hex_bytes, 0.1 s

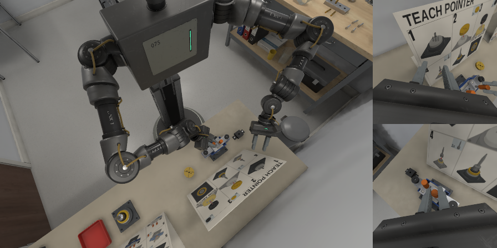R 104 857 252, 65 75 -10, -15 0 -99, 16. L 303 790 211, -11 71 -70, -99 0 15, 38. Base. Camera 1837, -4 92 39, 100 4 0

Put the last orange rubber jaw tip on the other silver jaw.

7EA806820800800800E57800800800800800800A7C800800800
